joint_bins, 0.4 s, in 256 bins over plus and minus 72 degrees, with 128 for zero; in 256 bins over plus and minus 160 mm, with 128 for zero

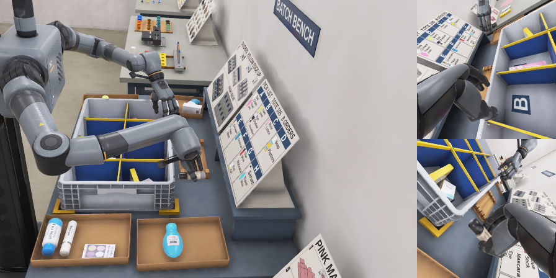R joints 35 68 -30 94 106 -68 -83, 600 -293 161, 34 4 -94, -10 100 1, 25, tips 16 25 123, 25 67 125, 6 67 124, -14 62 121. L joints 27 62 -36 128 64 -59 5, 501 115 162, 2 -4 -100, -58 81 -4, 51, tips 17 -13 123, 27 -80 125, 6 -80 125, -16 -80 121. Torso joints 644. Base. Camera 464 -1372 972, 14 84 -52, 99 -11 9

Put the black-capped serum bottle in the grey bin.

137 119 117 145 121 123 131 28 127 123 130 128 130 129 128 129 129 128 128 128 99 145 151 128 121 148 143 134 128 128 128 128 128 128 128 128 128 128 128 128 128 128 128 128
